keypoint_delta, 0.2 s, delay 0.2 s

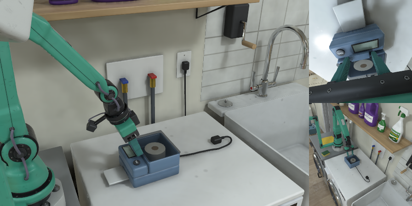R -64 543 766, 31 94 16, -43 -2 90, 55. Camera 1498, 0 46 89, 100 1 0

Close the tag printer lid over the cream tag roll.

R476429487524495484503493529
